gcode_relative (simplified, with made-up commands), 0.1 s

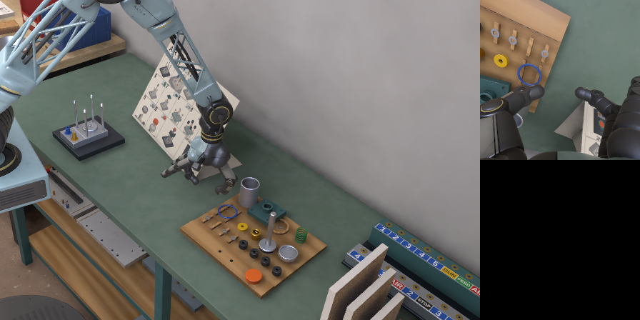R 605 -152 85, 0 1 -100, -54 84 1, 54, tips 0 -40 163, 30 125 157, 0 38 166, -30 125 157. Camera -98 -1224 1187, 48 63 -61, 84 -54 10

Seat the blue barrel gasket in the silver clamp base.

G91 G1 X8.2 Y-14.0 Z-4.6 A0.0 B0.0 C0.0 S55.2
